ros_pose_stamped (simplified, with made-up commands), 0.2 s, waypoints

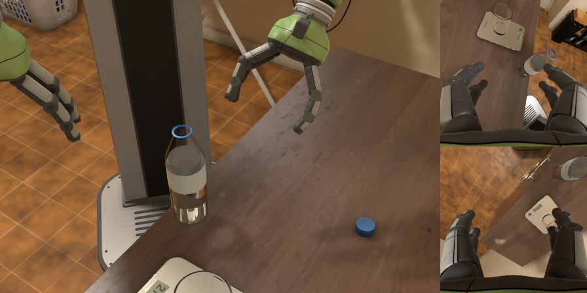R 600 -182 309, 0 0 -100, 0 100 0, 126, tips 18 -74 147, 18 74 147, -18 74 147, -18 -74 147. L 505 167 213, 45 -54 -71, -54 -80 27, 99, tips 18 58 146, 18 -57 147, -18 -57 147, -18 57 147. Camera 1196 1 770, -74 10 -67, 16 99 -4
right_pose: {position: {x: 0.6001, y: -0.1825, z: 0.3094}, orientation: {x: 0.000, y: -1.000, z: 0.000, w: 0.001}}
right_gripper: {position: 0.1261}
right_thumb: {thumb_x: 0.0184, thumb_y: -0.0738, thumb_z: 0.1467}
right_index: {index_x: 0.0184, index_y: 0.0736, index_z: 0.1467}
right_middle: {middle_x: -0.0184, middle_y: 0.0736, middle_z: 0.1467}
right_ring: {ring_x: -0.0184, ring_y: -0.0736, ring_z: 0.1467}
left_pose: {position: {x: 0.5050, y: 0.1673, z: 0.2134}, orientation: {x: 0.897, y: -0.224, z: 0.309, w: 0.225}}
left_gripper: {position: 0.0989}
left_thumb: {thumb_x: 0.0184, thumb_y: 0.0577, thumb_z: 0.1464}
left_index: {index_x: 0.0184, index_y: -0.0572, index_z: 0.1467}
left_middle: {middle_x: -0.0184, middle_y: -0.0572, middle_z: 0.1467}
left_ring: {ring_x: -0.0184, ring_y: 0.0572, ring_z: 0.1467}

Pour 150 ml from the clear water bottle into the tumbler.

right_pose: {position: {x: 0.6000, y: -0.1825, z: 0.3093}, orientation: {x: 0.000, y: -1.000, z: 0.000, w: 0.000}}
left_pose: {position: {x: 0.5048, y: 0.1658, z: 0.2108}, orientation: {x: 0.894, y: -0.227, z: 0.311, w: 0.228}}
left_gripper: {position: 0.0992}
left_thumb: {thumb_x: 0.0184, thumb_y: 0.0579, thumb_z: 0.1465}
left_index: {index_x: 0.0184, index_y: -0.0575, index_z: 0.1466}
left_middle: {middle_x: -0.0184, middle_y: -0.0575, middle_z: 0.1466}
left_ring: {ring_x: -0.0184, ring_y: 0.0575, ring_z: 0.1466}
